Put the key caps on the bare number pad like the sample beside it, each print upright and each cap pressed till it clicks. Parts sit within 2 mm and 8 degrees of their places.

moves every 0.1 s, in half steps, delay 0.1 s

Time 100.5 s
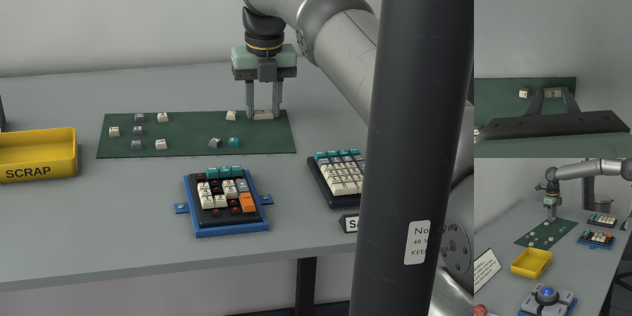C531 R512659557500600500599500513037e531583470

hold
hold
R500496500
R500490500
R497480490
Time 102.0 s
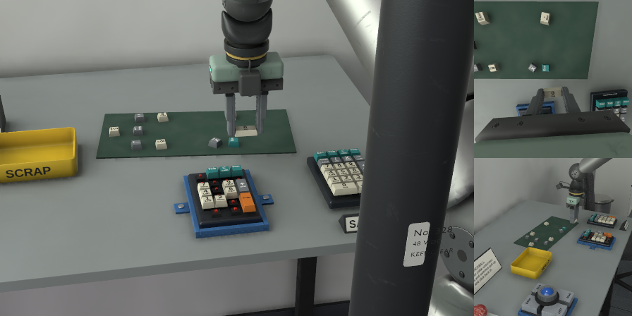C531 R504648521500600502599500515036e520536445

R473502376498498499500
R476500385498498499500
R476502396
R480504415
R484504431500498500500
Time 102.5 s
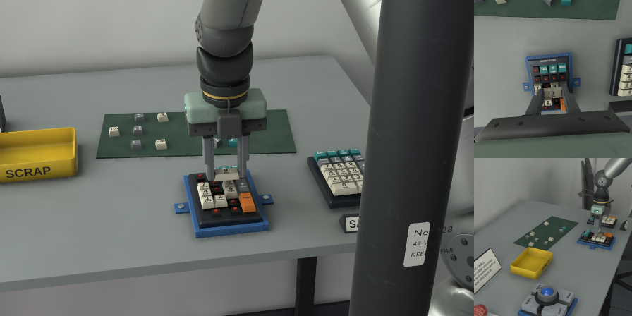C531 R496648488500600502599499517036e517522427

R490504453
R494504472
R496510488
R500514496
R500516500
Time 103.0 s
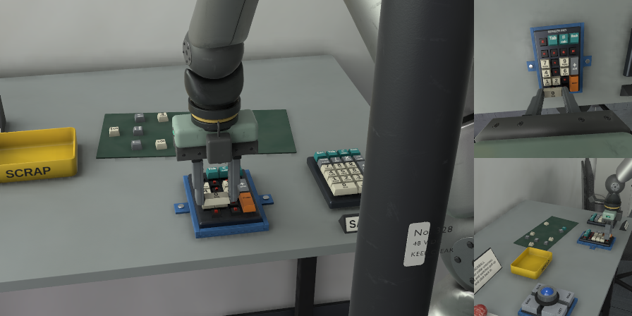C531 R493649473500600502598499518036e516520422

R499516502
R499512502
R500508500
hold
hold
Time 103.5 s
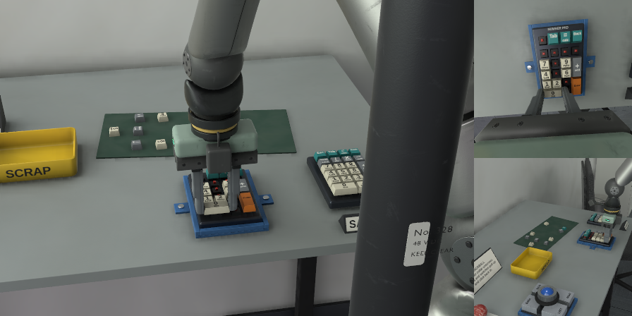C531 R493653473500600502598500518037e515521423

hold
R500502500500500500510
R500502500500500500504
R500500500
hold
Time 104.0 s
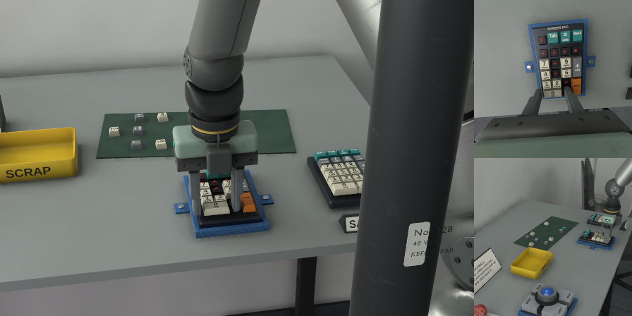C531 R493653473500600502598500518040e515522424

hold
hold
R500490500
R500480500
R499484502
R499492504500500500460
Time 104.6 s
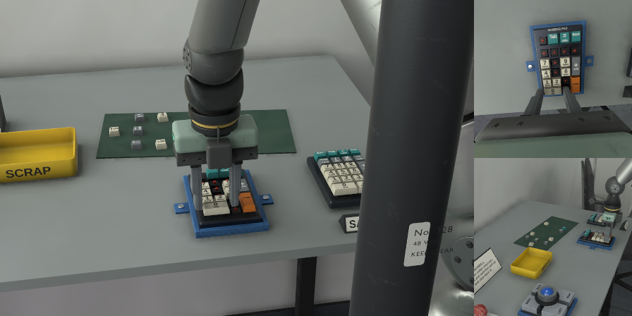C531 R493651473500600502598500518041e515520422

hold
R500502500
R500504500
R500506500
R500508500
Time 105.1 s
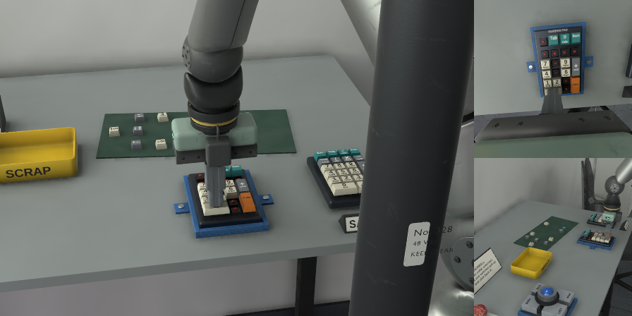C531 R493651474500600502598500518000e516520422

R500510500
R500512500
R500518500
hold
hold
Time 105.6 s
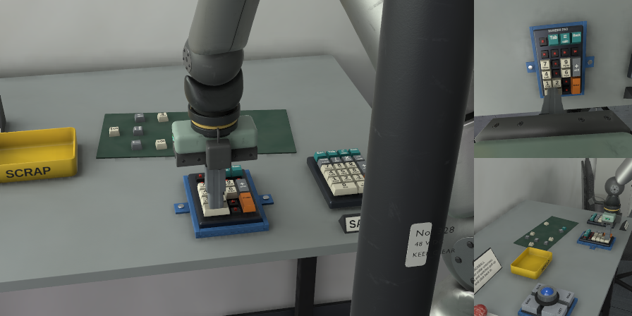C531 R493651474500600502598500518000e515521423

R500514500
R500512500
R498506506
R495500513503500499526
R485492533504500500500
R477486547506498502500
R472484566507498503500
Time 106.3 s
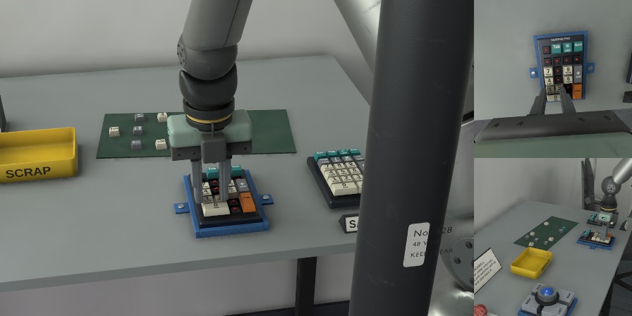C531 R490650479500600503598499518026e514522424

R464488581510498502500
R457492595512498502500
R450494605513496505500e474544535
R446496616515496506500
R445500620516498504500
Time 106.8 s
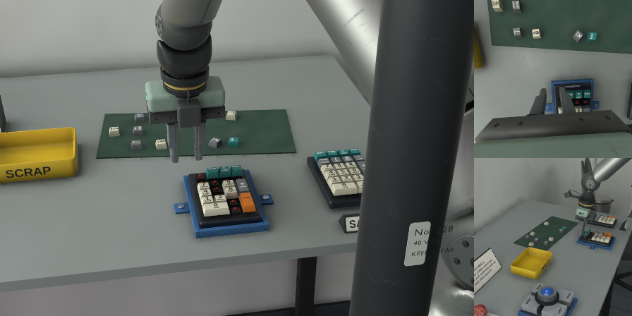C531 R481648501497599512598500520026e510530431

R446500623516498504500
R444500622516498504500
R447500615516498504500
R452502608516498504500
R457506595514498503500
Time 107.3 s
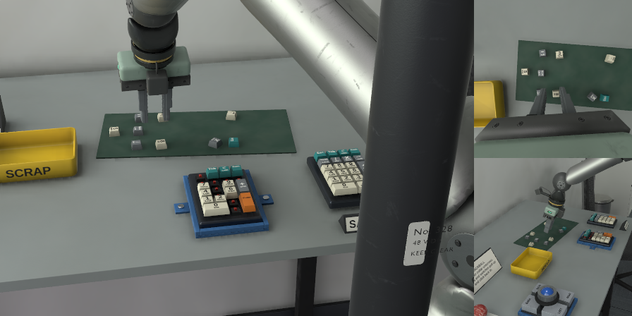C531 R464648536494596526597500523026e504551445

R462512582512498502500
R471520564509498504500
R480524546506498502500
R488522525504498501500
R493516512
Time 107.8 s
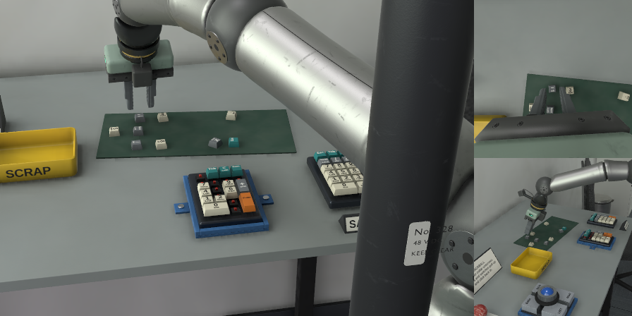C531 R456652554492594533597500524026e504578456

R497506503
hold
R500500500
hold
R500502500
R500514500
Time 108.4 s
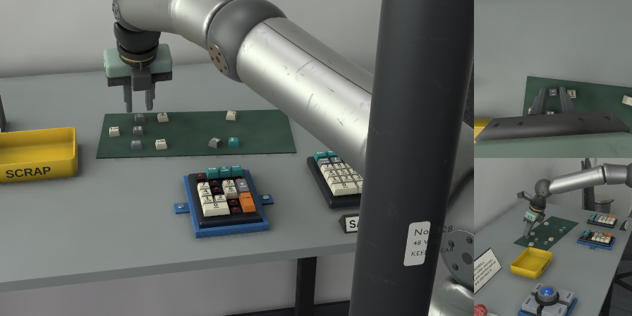C531 R456654555491594534597500525026e504582457

R500526500
R500524500
R500514500
hold
hold
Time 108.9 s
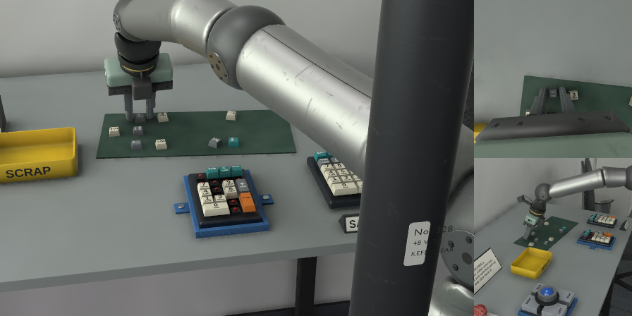C531 R456658555491594534597500525026e504584458

R500500500500500500488
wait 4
R500500500500500500496
hold
hold
hold
R500494500
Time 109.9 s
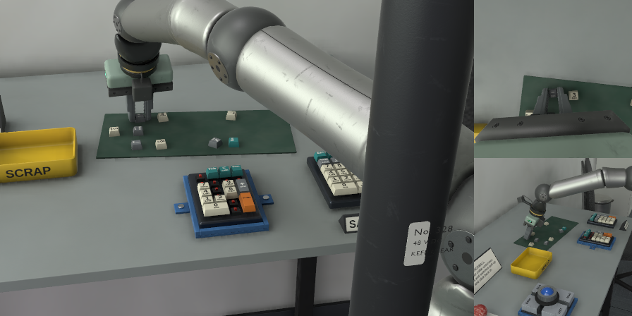C531 R456658555491594534597500525017e504585458

R500488500
R507478492
R516470481500502500500
R527462463
R540466447
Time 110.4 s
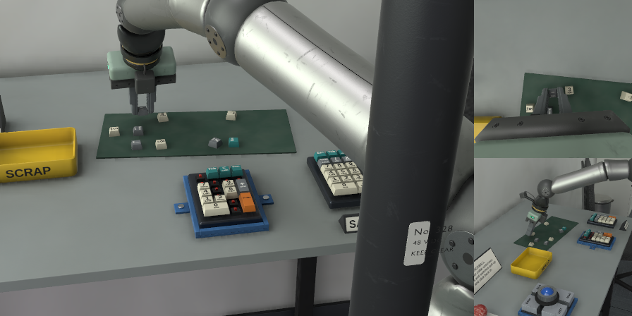C531 R458654553491594534597500524017e503576456

R554472429500502500500
R564480413
R572490404499502497500
R579500398499504497500
R582504395
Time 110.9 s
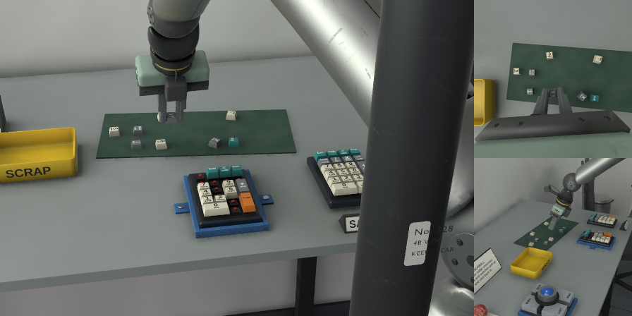C531 R474647530492593535597500523017e507543442

R581502396498502499500
R574502402496502499500
R567504410
R558506424498502499500
R548506437
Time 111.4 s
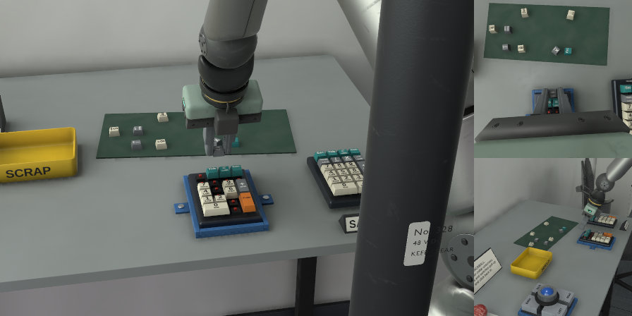C531 R494647503492593535598500521017e516524429

R534506457
R521506474
R509512488
R503516497501502498500
R500516500
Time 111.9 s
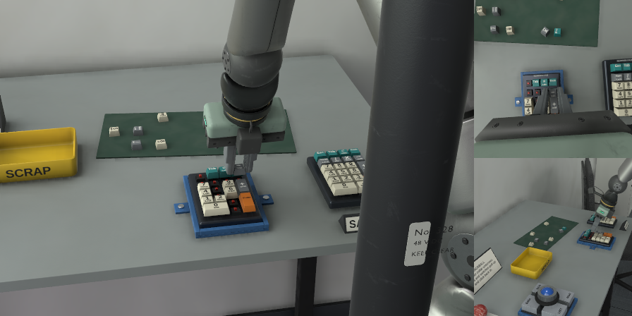C531 R501649495493593535598500520017e520519425

R500514500500500500500
R500512500
R499508502
R499504502
hold
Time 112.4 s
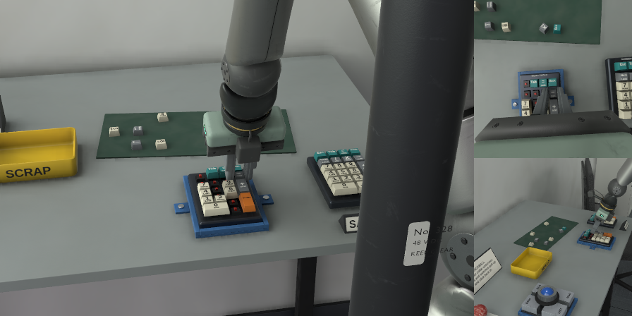C531 R501653495493593535598500520017e519521427

hold
R500500500500500500510
R500500500500500500505
hold
hold
hold
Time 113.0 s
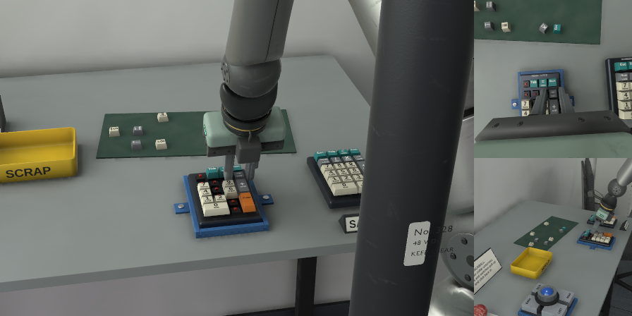C531 R501653495493593535598500520022e519522427

hold
R500488500
R500478500
R500482504
R498494510500500500478
R498500510
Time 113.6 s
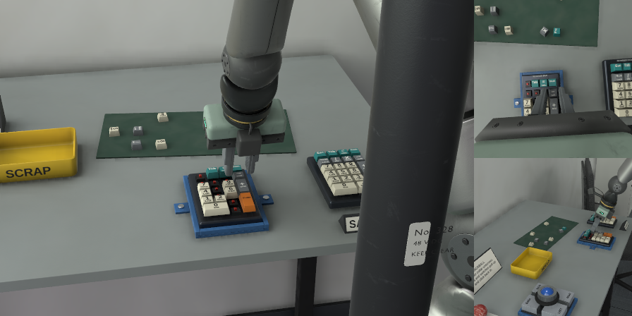C531 R501649495493593535598500520022e520520426

hold
R500502500
R501506498
R500508500
R500510500
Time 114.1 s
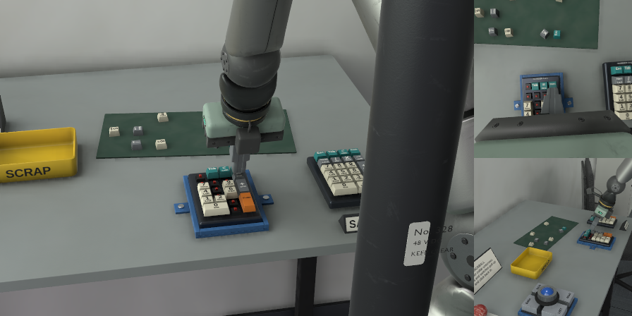C531 R501650496493593535598500520000e519521427

R500514500
R500518500
hold
hold
R499514502
R499508502498502499500
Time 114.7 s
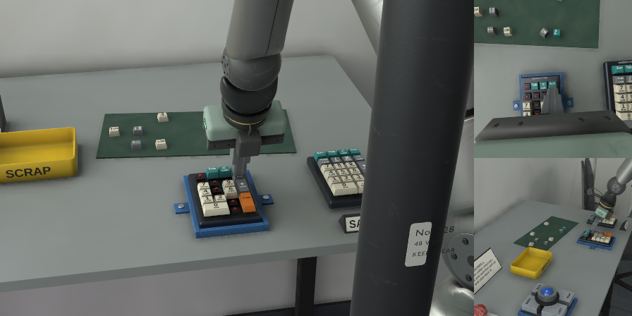C531 R501651496493593535598500520000e519521427

R499500508497504501500
R498492521497506503526
R496484548493510502500
R495482573489512500500
R495488597487514501500e489542549
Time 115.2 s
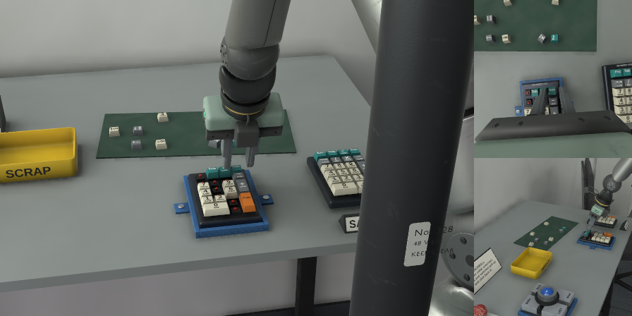C531 R500649502494594532599501515026e520522429

R496492616484518502500
R493496624483518500500
R494500626483518500500
R494500616486516499500
R494500603487514499500
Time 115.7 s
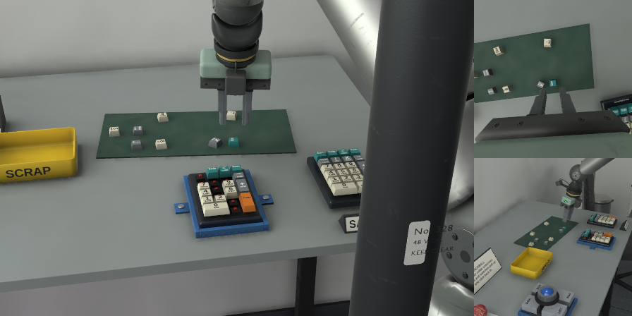C531 R499647532498598518600502498026e517541447

R494504588490512498500
R496518571494510500500
R495526556496508500500
R497528535497506501500
R497526518
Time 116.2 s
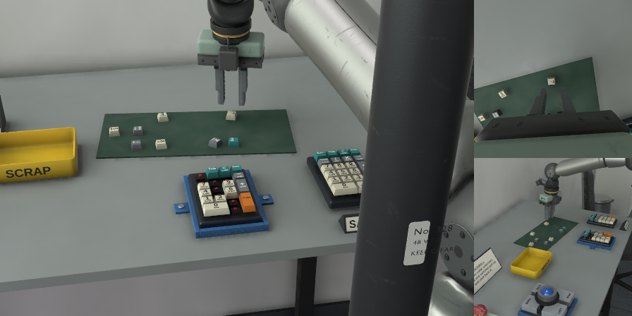C531 R498651554501600507599500487026e521573465

R497514507500500500500
hold
hold
hold
hold
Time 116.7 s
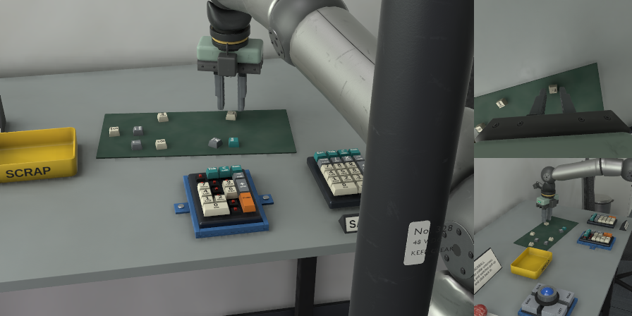C531 R498654557501600507599500486026e522581467

R498512499
R498524499
R500524500
R500514500
hold
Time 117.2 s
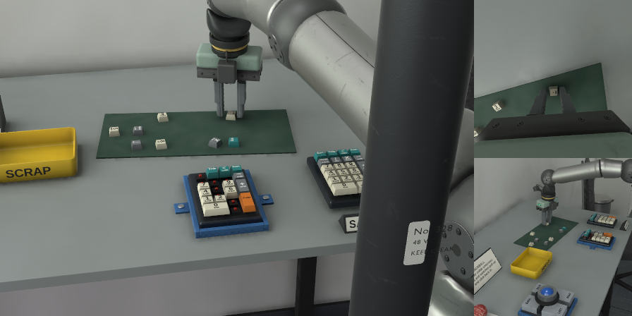C531 R498658557501600507599500486026e522583467

R500502500
R500500500500500500488
hold
hold
hold
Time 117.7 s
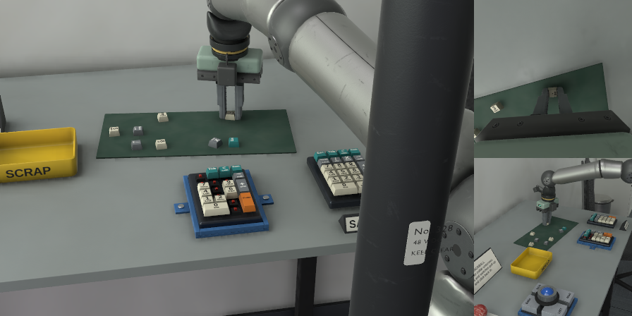C531 R498659557501600507599500486018e522583467

R500500500500500500495
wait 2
R500494500500502500500
R501488498500504500500
R500478489500510500500
R501470475500520500500
R501464449500530500500
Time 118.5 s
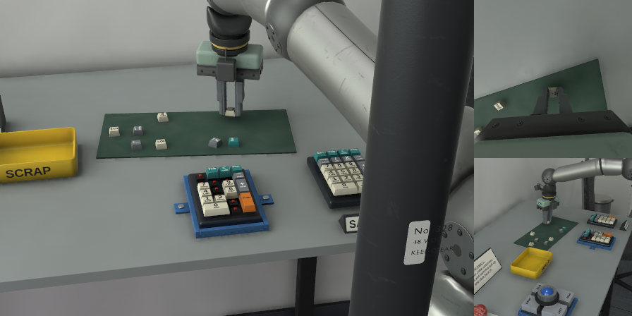C531 R498656555501600507598500480018e521580466

R503464426499538502500
R502470402497544501500
R504480384498550499500
R503490370498556499500e461406414
R505496360496558499500e462420410
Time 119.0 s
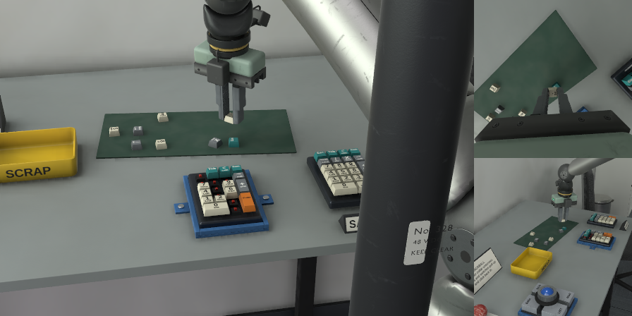C531 R498648530503600506582501442018e513549451

R506502357496558499500
R506502358499558497500
R505502367499554497500
R503502377499548497500
R505504394499540497500
